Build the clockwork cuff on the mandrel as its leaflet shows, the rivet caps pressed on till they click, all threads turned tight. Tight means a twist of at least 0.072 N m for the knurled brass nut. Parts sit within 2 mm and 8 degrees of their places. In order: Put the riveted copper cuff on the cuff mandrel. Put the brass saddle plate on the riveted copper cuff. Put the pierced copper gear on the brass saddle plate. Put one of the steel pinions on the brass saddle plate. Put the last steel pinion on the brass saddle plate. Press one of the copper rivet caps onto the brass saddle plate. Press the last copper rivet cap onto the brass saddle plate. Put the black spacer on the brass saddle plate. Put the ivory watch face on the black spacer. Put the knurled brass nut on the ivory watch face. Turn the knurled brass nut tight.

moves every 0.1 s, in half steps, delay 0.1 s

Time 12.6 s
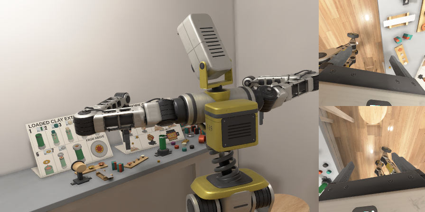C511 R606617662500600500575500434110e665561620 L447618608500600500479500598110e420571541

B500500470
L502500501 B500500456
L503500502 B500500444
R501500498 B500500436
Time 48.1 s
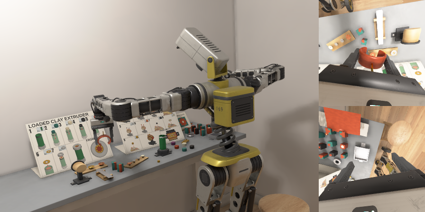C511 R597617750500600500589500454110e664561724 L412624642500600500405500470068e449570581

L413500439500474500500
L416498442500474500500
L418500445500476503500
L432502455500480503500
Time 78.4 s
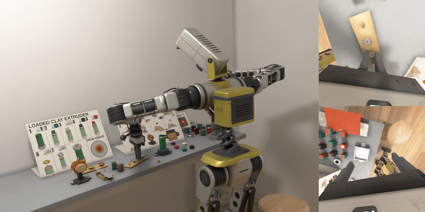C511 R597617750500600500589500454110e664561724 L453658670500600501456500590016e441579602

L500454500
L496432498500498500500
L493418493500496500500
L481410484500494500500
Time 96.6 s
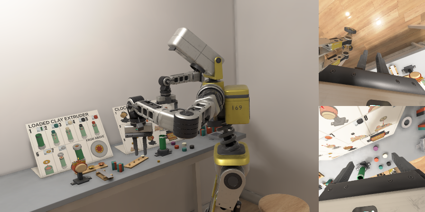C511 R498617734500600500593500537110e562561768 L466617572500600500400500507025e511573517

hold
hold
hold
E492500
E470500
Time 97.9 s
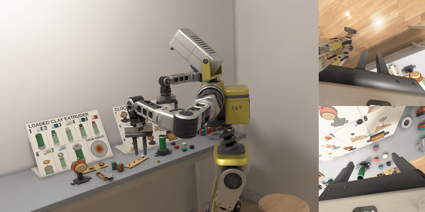C511 R498617734500600500593500537110e562561768 L466617572500600500400500507025e511573517

hold
hold
hold
hold
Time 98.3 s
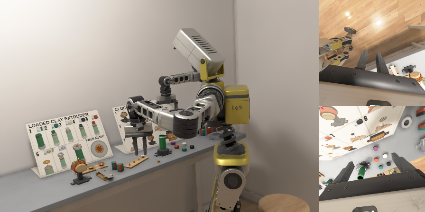C511 R498617734500600500593500537110e562561768 L466617572500600500400500507025e511573517

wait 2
R499482499497512506460
R497466500495526513460
R497460503494532514460
R500462506493534513460
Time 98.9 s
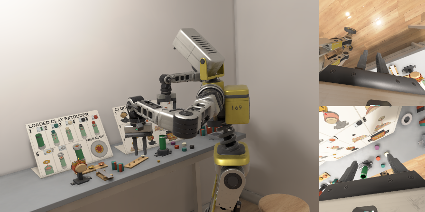C511 R498613734495600499596505527071e565562768 L466617572500600500400500507025e511573517

R501468507494536511462
R503472511494536508500
R504476516496536507500
R507480519496536504500
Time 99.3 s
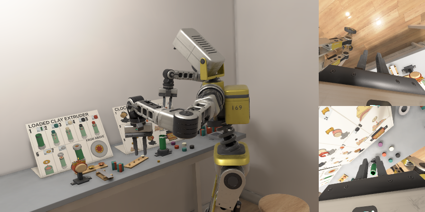C511 R498606736486599496599514501023e570565768 L466617572500600500400500507025e511573517

R508486520496536501500
R509490524497536500500
R512494527499536499500
R512498527499536499500
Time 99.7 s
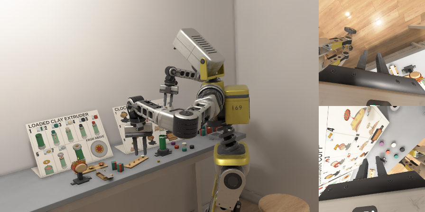C511 R500602741483599498595516473023e573568768 L466617572500600500400500507025e511573517

R513500529499536499500
R513500529499536499500
R515500530497536497500
R513500531497536497500
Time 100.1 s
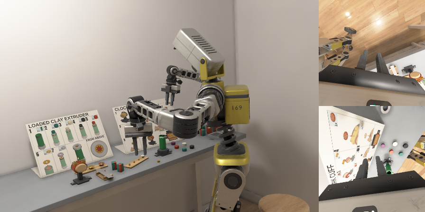C511 R503602747484599501584514448023e577571767 L466617572500600500400500507025e511573517

R515500530499536496500
R513500529499536496500
R513500529497536497500
R513502529497536497500
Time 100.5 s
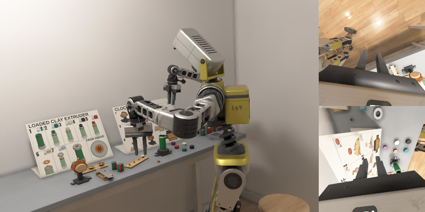C511 R506602753487599503567511426023e579573767 L466617572500600500400500507025e511573517

R515502530497536497500e504512496
R513500529497536497500e504512499
R513500529497536497500e504508499
R513500529496536496500e504506499
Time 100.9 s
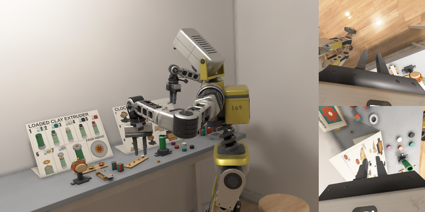C511 R509602759490599504547508412023e580575766 L466617572500600500400500507025e511574517

R513498529496536496500
R513500529497534497500
R515502527497534497500
R515500527496536498500
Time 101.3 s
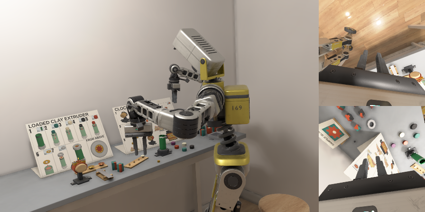C511 R512602765494600503521504402023e581576766 L466617572500600500400500507025e511574517

R513500529494536497500
R513500529496536496500
R513500529497536497500
R515500527496536498500
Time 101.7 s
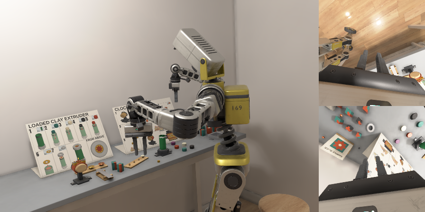C511 R515602772497600501490500400023e582577766 L466617572500600500400500507025e511574517

R515500527494536497500
R512500527494534497500
R512500527494534500500
R513500526494536500500
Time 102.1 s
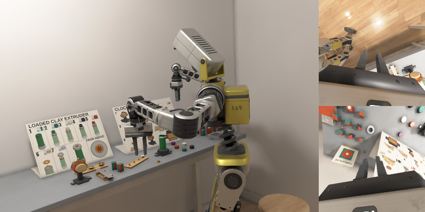C511 R518602778498600498467497406023e583577766 L466617572500600500400500507025e511574517

R515500527494536497500
R512500527494536497500
R511500529494536500500
R512500527494534500500
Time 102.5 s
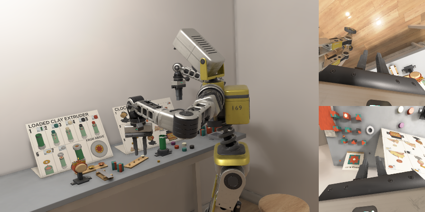C511 R521602784498600493440493420023e584577765 L466617572500600500400500507025e511574517

R512500527494534500500
R512500527494536500500
R512500527494536500500
R512500527493534501500
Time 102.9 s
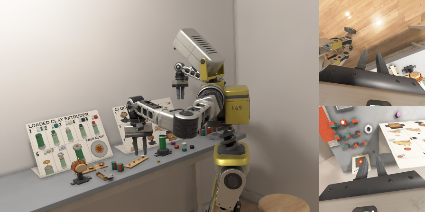C511 R524602790495599489421490440023e584577765 L466617572500600500400500507025e511574517

R512500527493534501500
R512500527493536501500
R511500529493536501500
R511500529494534500500
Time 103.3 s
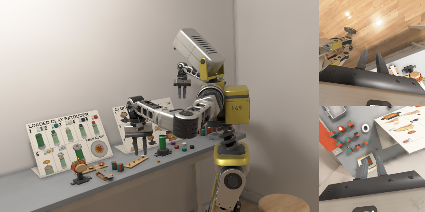C511 R526602796492599486409487461023e584577765 L466617572500600500400500507025e511574517

R511500529494534500500
R511498529493536501500
R511498529493536504500
R511500529494534503500
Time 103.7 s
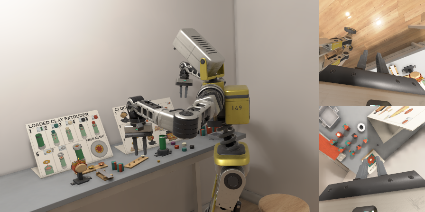C511 R529602803486598483402485491023e584576765 L466617572500600500400500507025e511574517

R511500529494534503500
R511500529494536503500
R511500529494536503500
R511500529494534503500
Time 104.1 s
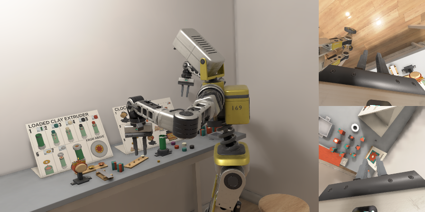C511 R531602809479596483403482519023e584576765 L466617572500600500400500507025e511574517

R511500529494534506500
R509500530494536506500
R510500531496536504500e496506498
R510498531496534504500
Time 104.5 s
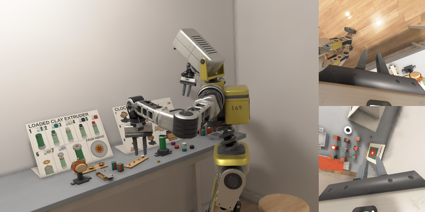C511 R533602815472595484411481541023e583575766 L466617572500600500400500507025e511574517

R510498531494534506500
R510500531496536504500
R511500529496536504500
R512500530497536506500
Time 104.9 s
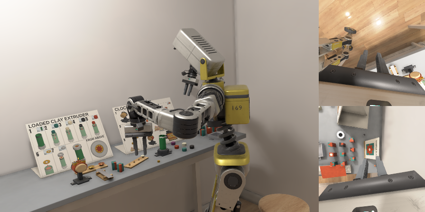C511 R536601822465593490428480567023e582575766 L466617572500600500400500507025e511574517

R510500531497534506500
R512500533497534506500
R510500531497536506500
R510502531497536506500
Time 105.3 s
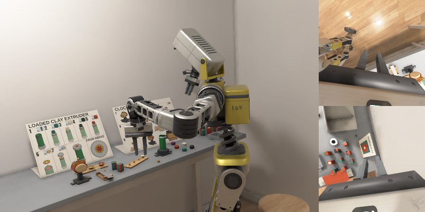C511 R539601829459591497450480584023e582575766 L466617572500600500400500507025e511574517

R512504530497536506500
R512506530496536504500
R511510529493536504500
R508514526493534504500
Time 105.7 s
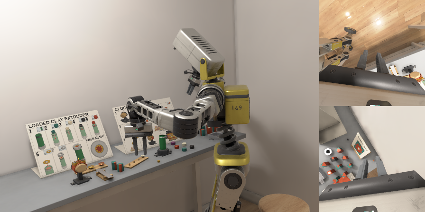C511 R541602836456590506476481595023e583575766 L466617572500600500400500507025e511574517

R511522523490534504500
R511530520487534504500
R507538516486534502500
R505546514486534500500
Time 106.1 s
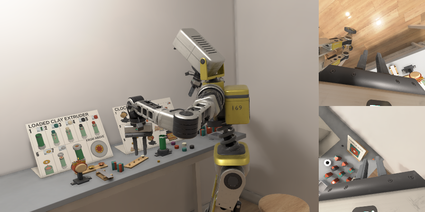C511 R543607841455589511502489599023e582574766 L466617572500600500400500507025e511574517

R505560509486534500500e502516496
R503570506489534500500e512528492
R501580504494536503500
R503580503497534503500
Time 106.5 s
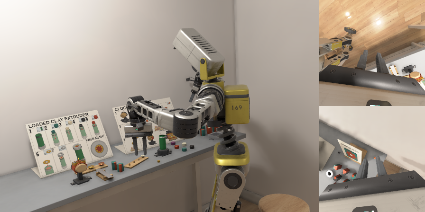C511 R544620843459590513528499596023e582577766 L466617572500600500400500507025e511573517

R501552501500520503500
R499516501501506501500
hold
hold
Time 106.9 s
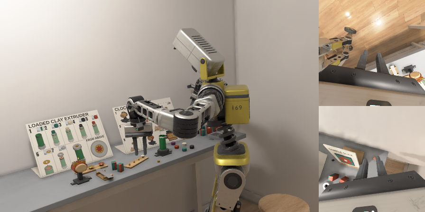C511 R544631844460590519543500590023e587582764 L466617572500600500400500507025e511573517

hold
hold
R501498501
hold
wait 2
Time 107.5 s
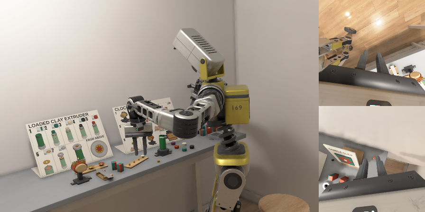C511 R545631844460590519543500590023e586582764 L466617572500600500400500507025e511573517

R501538501500516500500
R503574503501530501500e519532488
R503582503503532503500e516536491
R500566503503526503500e509526492
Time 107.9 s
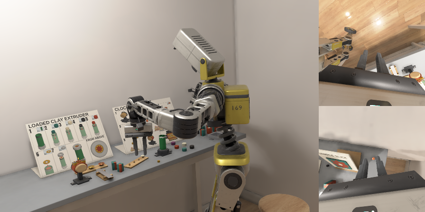C511 R545641844463589525556500583023e588585763 L466617572500600500400500507025e511573517

R500546500501516501500
R501528499500508500500
R500514500499504501500
hold
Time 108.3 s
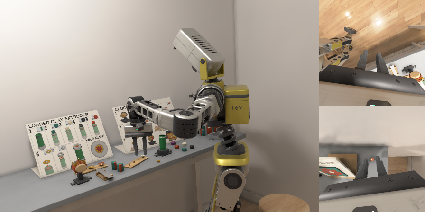C511 R545649844465589530564500577023e589589761 L466617572500600500400500507025e511573517

hold
hold
R500522500
R497546500501500499500
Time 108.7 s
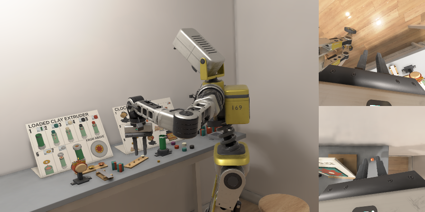C511 R545650845465589530565500576023e589589762 L466617572500600500400500507025e511573517

R497550500e480540494
R497542500e476552489
R499528499e483534494
hold
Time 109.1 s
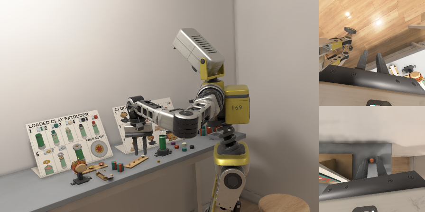C511 R544660845465589530565500576023e585596761 L466617572500600500400500507025e511573517

hold
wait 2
R500500500500500500477
hold
hold
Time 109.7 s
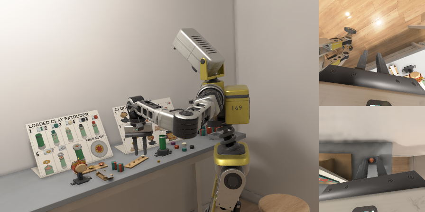C511 R544661845465589530565500576023e584598760 L466617572500600500400500507025e511574517

R500500500
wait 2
R499480499500496500500
R499460499500494500500
R499452499500488500500
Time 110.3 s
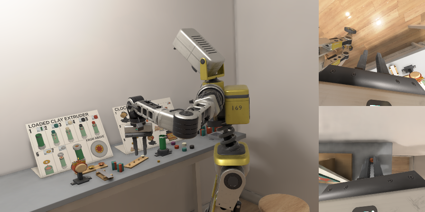C511 R544659844465589530564500577011e585597760 L466617572500600500400500507025e511574517

R497450497500482500500
R496438493500474500500
R495424486500468500500
R492424477500464500500e506480506
